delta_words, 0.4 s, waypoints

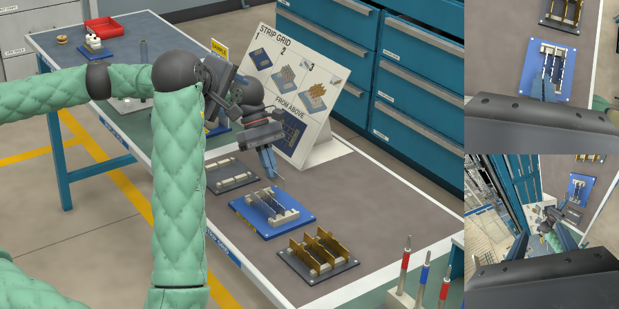R 2 596 1162, 44 55 71, -41 82 -39, 56. L 96 937 1414, 30 82 -49, -85 -1 -53, 2. Camera 1026, 0 53 85, 100 0 0

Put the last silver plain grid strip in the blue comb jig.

R right 0 tipaway 0 L right 22 down 15 near 36 tipaway 0 close 2
